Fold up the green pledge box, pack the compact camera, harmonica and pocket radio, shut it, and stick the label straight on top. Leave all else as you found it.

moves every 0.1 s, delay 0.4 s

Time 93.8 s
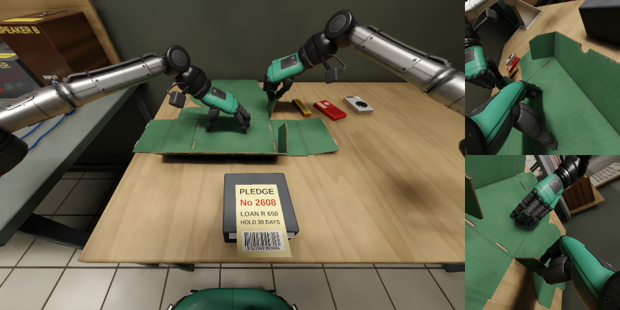C550 R538566367503594534400500507000t516539624i518551625m506544568r490540560l479539555e598534279 L502579342503600508400503500096t511513622i521397625m503396624r488396622l472398603e417535282 E500530

hold
R501502502m500501498r499501499l500501499
hold
R500502502500499500500
Rr500502499l500501500
R500500500499500500500t504532484i506467481
R500498496497500500500t506541475i508459471r500501500
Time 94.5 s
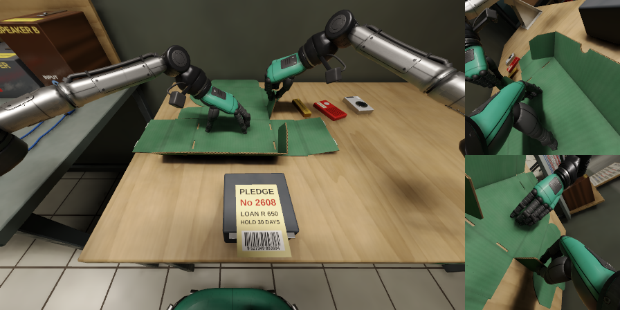C550 R539566367503594534400500507000t516539624i518551625m507544563r490541557l479541551e598534279 L502579342503600508400503500096t511513622i521397625m503396624r488396622l472398603e417535282 E500530

R500496493496500500500t506542474i509459470
R499495490496500500500i510459470
R499496487495500500500
R499498485494500500500t507541474i510458469r500500499
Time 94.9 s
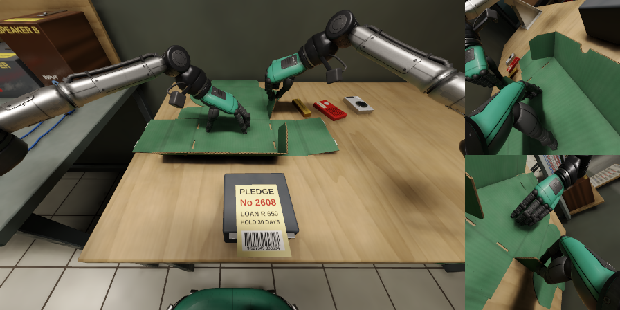C550 R539566367502594534400500506000t516539624i517551625m506545563r490543556l478542551e598534279 L502579342503600508400503500096t511513622i521397625m503396624r488396622l472398603e417535282 E500530

R498499483494500501500
R498501482494499501500e509497494
R499504482493499500500t508539475i511456468
R499506482492500500500
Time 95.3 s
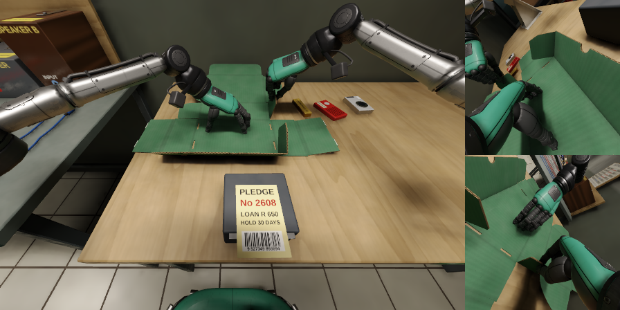C550 R538564362502596530400500507000t515541623i517552626m506545563r490543556l478542551e600533277 L502579341503600507400503500096t511513622i521397625m504396624r488396622l472398603e417535282 E500530

R498509483492500500500
R498511484493499500500t508537476i511455467
R498512485493499500500
R498513487493499500500
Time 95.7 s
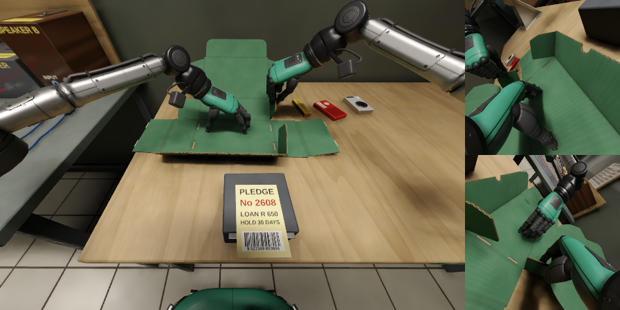C550 R538564355501597523400500507000t514542623i516553626m506545563r490543556l478542551e603532275 L502579341503600507400503501096t511513622i521397625m504396624r488396622l472398603e417535282 E500530

R498514490494499500500
R499513492495500500500t508536478
R499511495496500500500
hold
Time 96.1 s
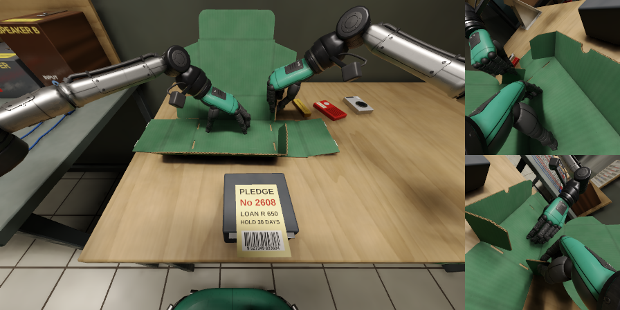C550 R537566348501599516400500507000t514543622i516554626m507545563r490543556l478542551e606533274 L502579341503600507400503501096t511513622i521397625m504396624r488396622l472398603e417535283 E500530

Ri511453466
hold
R499506500498499499500
hold
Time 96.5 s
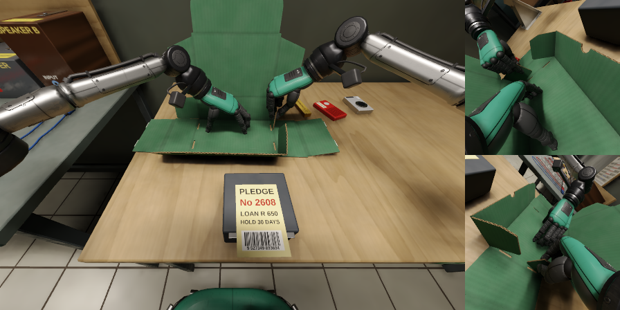C550 R537569344500599511400499507000t515544622i516554626m507545563r490543556l478542551e607535272 L502579341503600507400503501096t511513622i521397625m504396624r488396622l472398603e417535283 E500530

R499505501
hold
R500506501
R500509501
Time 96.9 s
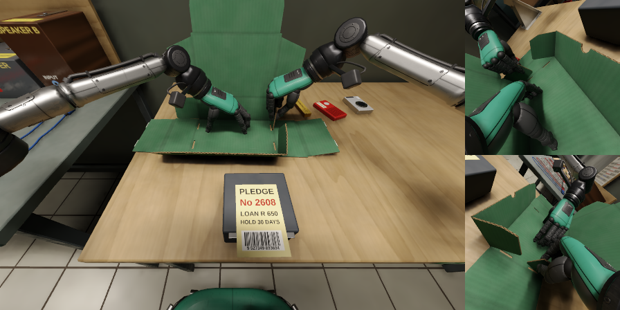C550 R537570344500599510400499507000t515543622i516554626m507545563r490543556l478542551e607535273 L502579341503600507400503501096t511513622i521397625m504396624r488396622l472398603e417535283 E500530

R499512501
R499514502t507535479
R500515502
R501516503
R502516504
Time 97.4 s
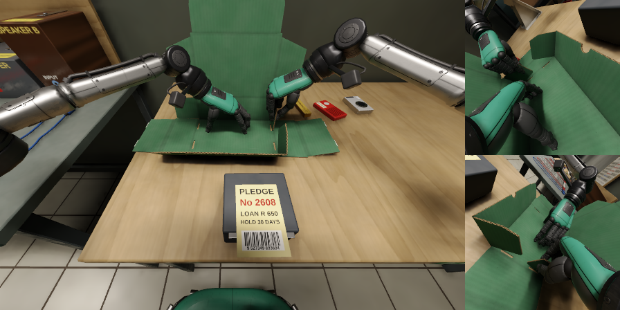C550 R537570344500599510400500506000t515543622i516554626m507545563r490543556l478542551e607535273 L502579341503600507400503501096t511513622i521397625m504396624r488396622l472398603e417535283 E500530

R502517504t506538475i511455468
R502518505
R502518505 L498523501
hold
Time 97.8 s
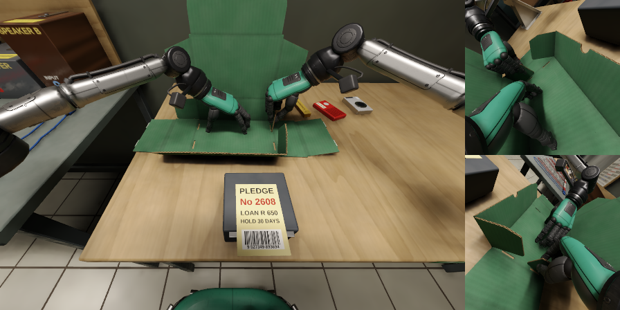C550 R537571344500599511400499506000t516543623i516554626m507545561r490543556l478542551e607536273 L502580342503600508400503500096t510512622i521397625m503396624r488396622l472398603e418535283 E500530

hold
hold
R503518506 L496511504497503503500
R503519506 L494497505497504504500
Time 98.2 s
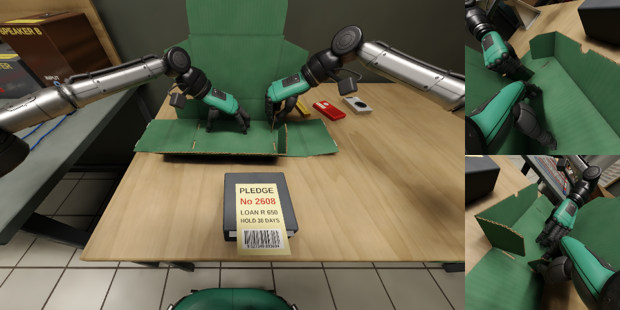C550 R536572344500599512400499506000t515543622i516554626m507546561r490543556l478542551e607536273 L502580342503600508400503500096t510512622i521397625m503396624r488396622l472398603e418535283 E500530

R503519506 L493481502497498503500
L494469498499492501500
L496476498500493500500t501501500i500499500e491485495
hold
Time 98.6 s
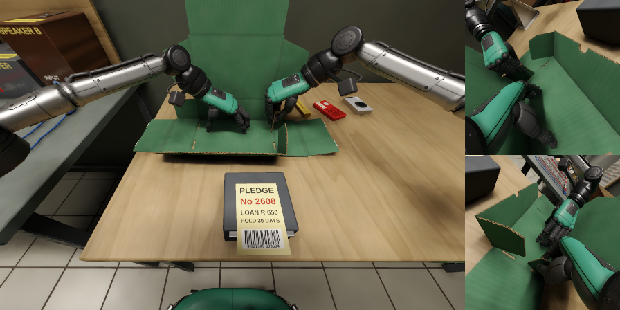C550 R536572343500599512400499506000t516543622i516554626m507546561r490543556l478542551e607536273 L501579342502600507400502503096t512509624i521396625m502393624r488396622l472398603e418535283 E500530

R502518503 L500502503499499500500t500501500
hold
R503519503
L501503502
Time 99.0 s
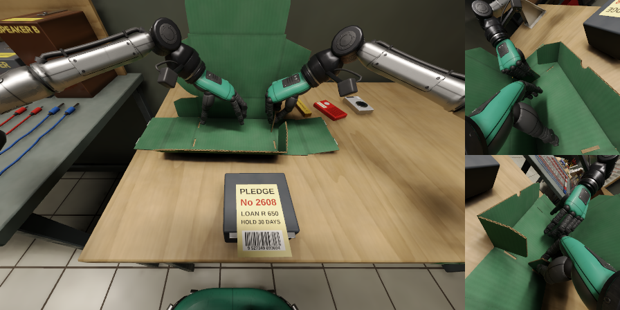C550 R537572344501599513400500506000t515543622i516554626m507546560r490543556l478542551e608536272 L499569340500600506400500495096t515509624i521396625m504396625r488396622l472398603e416530282 E500530

R503519503
L494503503499496499500t500493500i500505500m500506500r500506500l500502501
L481502504497489497500t500487500i500511500m500512500r500511500l500506503
R503520503 L471500504496483496500t500487500i500513500m500512500r500512500l500506503
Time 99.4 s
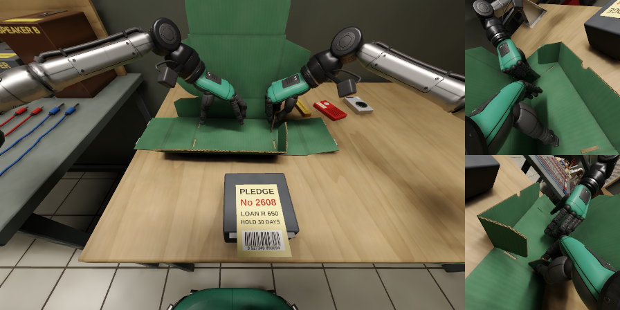C550 R536572344500599513400500506000t515543622i516554626m507546560r490543556l478542551e608536272 L499569340500600506400500495096t515510624i521396625m504396625r488396622l472398603e415529282 E500530

L468500505497481496500t500488500i500512500m500512500r500512500
L469501504497481496500t500493500i500513500m500512500r500512500l501506503e474497480
L470501504496481496500t500494500i500506500m500506500r500505500l501510503
R503519503 L470500504496482496500t500495500i500505500m500505500r500505500l500512502
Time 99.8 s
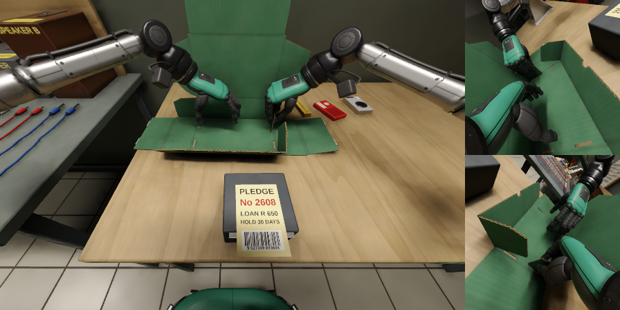C550 R536572344500599513400500506000t515543622i516554626m507546560r490543556l478542551e608536272 L493569340502600504401503484080t515500624i521405625m504405625r488404622l472401605e412530280 E500530

L470501504496482496500t500499500i500501500m500501500r500503500
R503520503 L471501505497481496500t500491500i500506500m500503500
L471500505497481496500t500499500i500501500l500501500
L472500504496482496500t500493500i500504500m500502500
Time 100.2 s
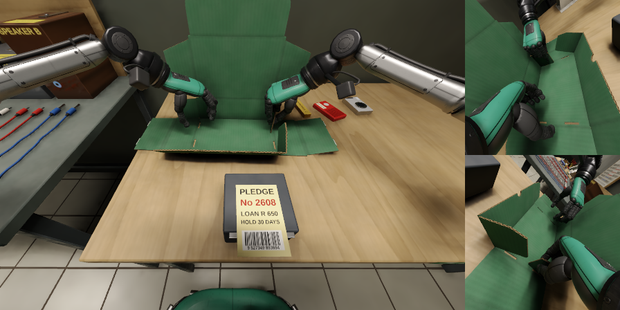C550 R536573344500599514400500506000t515543622i516554626m507546560r490543556l478542551e608537272 L480568341508600501410507457059t515491624i521418625m504417625r488416622l473411609e401529271 E500530

L472500505496482496500t500502500i500498500
L472500506496481497500e487496481
L473500507497481497500i500498500e489495483
L475501511497481496500
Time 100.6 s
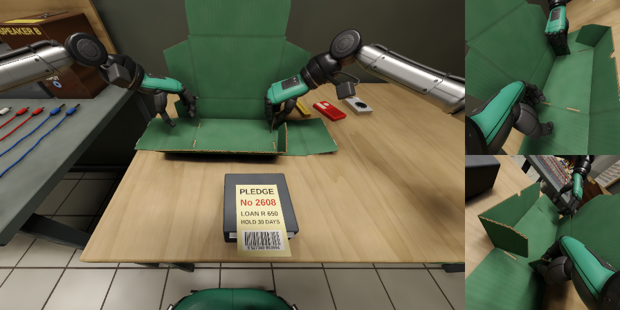C550 R536573344500599514400500506000t514543622i516554626m507546560r490543556l478542551e608537272 L468567342514599500426510434050t515485624i521421625m504419625r488419622l472417609e392530263 E500530

L478502515496482496500
L481504520496482496500
L485506524497481496500
L494509528497484497500
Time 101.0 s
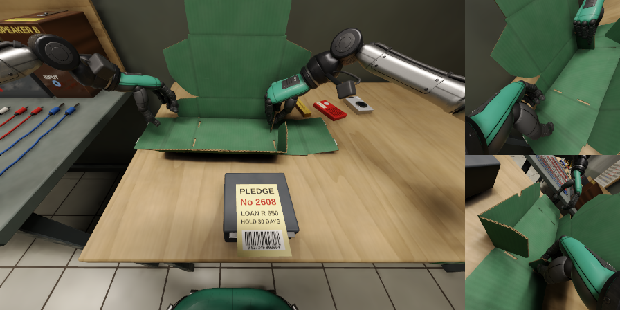C550 R536573344500599514400500506000t514543622i516554626m507546560r490543556l478542551e608536272 L456566343520598500447511416052t515486624i521420625m504420625r488419622l472417609e387528255 E500530

L504510531498489499500
L515510527499494500500
L524508516
L522506500500499501500
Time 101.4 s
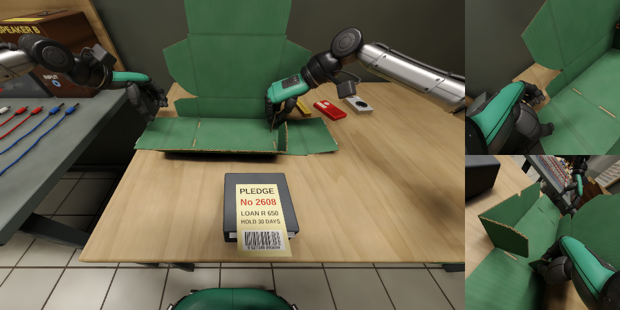C550 R536573344501599514400500506000t514543622i516554626m507546560r490543556l478542551e608536272 L449566351526596502472509404052t515487624i521420625m504420625r488419622l472417609e387528254 E500530

L511504486501500503500e495496493
L504502477501500506500e490493486
L507501474502500510500
L514502474502500514500
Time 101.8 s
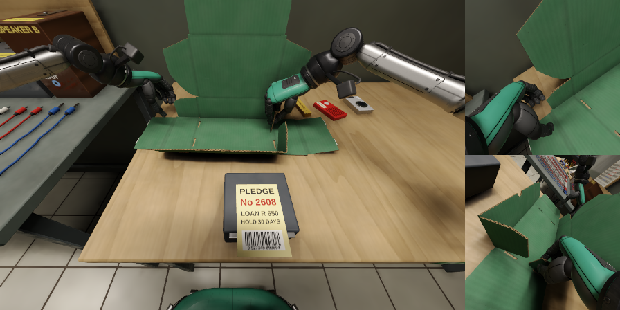C550 R536573344500599514400500506000t514543623i516554626m507546560r490543556l478542551e608536272 L456569358527596502480508402052t515487624i521420625m504420625r488419622l472417609e392529262 E500530

L521502476502501516500
L526501480502501513500
L529502486
L530502492
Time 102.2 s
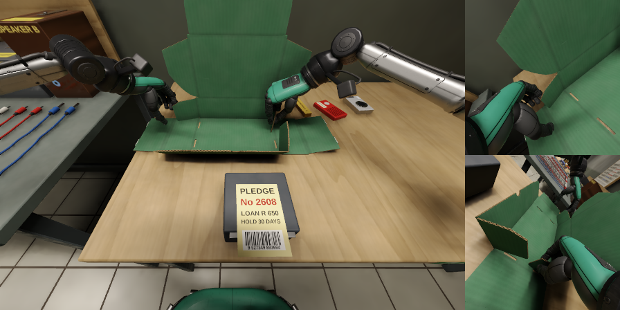C550 R537573344501599514400500506000t514543623i516553626m507546560r490543556l478542551e608536272 L458569348516599506480509402052t515487624i521419625m504420625r488419622l472417609e389526258 E500530

L532503497e515494517
L532503503
L530502508
L525503512
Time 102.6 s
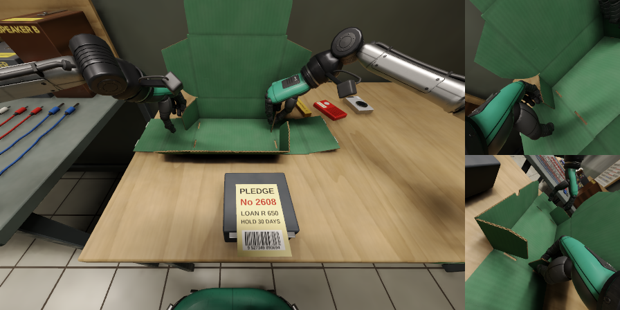C550 R537573344501599514400500506000t514543623i516554626m507546560r490543556l478542551e608536272 L468569339502600509478509403052t515487624i521420625m504420625r488419622l472417609e391524261 E500530

L520502515
L515502515
L511502513
L507502510m501499500
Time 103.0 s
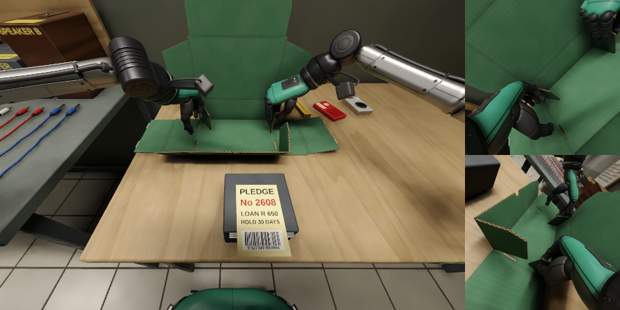C550 R536573344500599514400500506000t514543623i516554626m507546560r490543556l478542551e608537272 L480570340502600508478509403052t515487624i521420625m504420625r488419622l472417609e398523269 E500530

Lm501498500
L501503504
hold
hold
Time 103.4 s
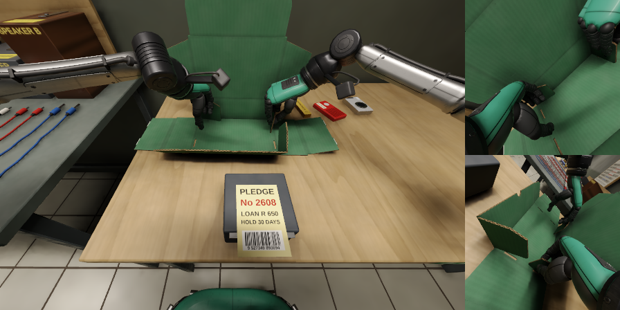C550 R536573344501599514400500506000t514543623i516554626m507546560r490543556l478542551e608537272 L486569344502600508478509403051t515487624i521420625m504421625r488419622l472417609e405523274 E500530

Lm500498500
hold
L501504505
L501505506
hold
Lm499499501
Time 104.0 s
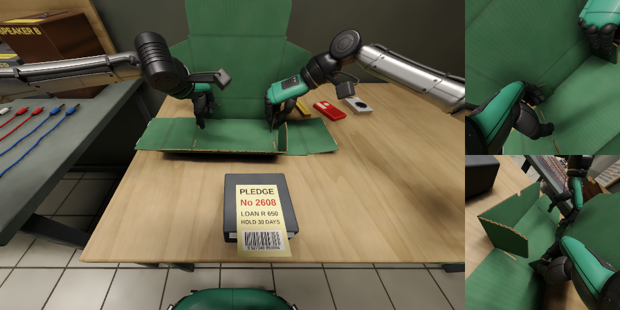C550 R536573344501599514400500506000t514543623i516554626m507546560r490543556l478542551e608537272 L486569345502600509478509403052t515487624i521420625m504420625r488419622l472417609e405523275 E500530

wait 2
L503492501501507498500
L506481499503514496500
L507475497505517494500e488495489
L506476496504517494500m501500499
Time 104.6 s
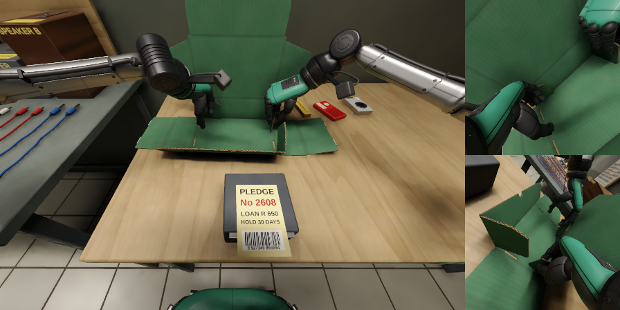C550 R536573344501599514400500506000t514543623i516554626m507546560r490543556l478542551e608536272 L486570345502600509478509403052t515487624i521420625m504419626r488419622l472417609e406523275 E500530

L502479491504517494500
L497483487504517494500
L492489483504517494500m500501500
L489494481504517494500
